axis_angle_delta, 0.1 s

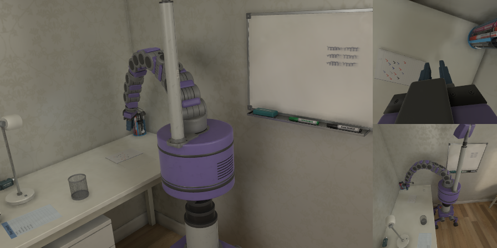R 680 -169 877, 28 -3 -96, 38 -91 14, 24. Base. Camera -977 1111 1582, 64 -69 -33, -75 -66 -7

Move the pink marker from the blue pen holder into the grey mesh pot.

position: 2.6 -1.9 0.9; rotation: 0.06 -0.32 -0.95 9.5
base: 0.0 0.0 0.0
